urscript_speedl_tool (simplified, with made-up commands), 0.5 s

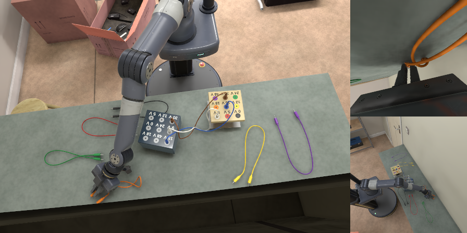R -400 953 46, -61 57 -55, 66 0 -75, 10. Base. Camera 968, -7 93 36, 100 8 0

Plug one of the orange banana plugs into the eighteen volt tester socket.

speedl(in_tool([-0.055, 0.005, -0.041, 0.01, -0.06, -0.24]), a=5)
rq_move(255)
set_base([0.000, 0.000, 0.000])
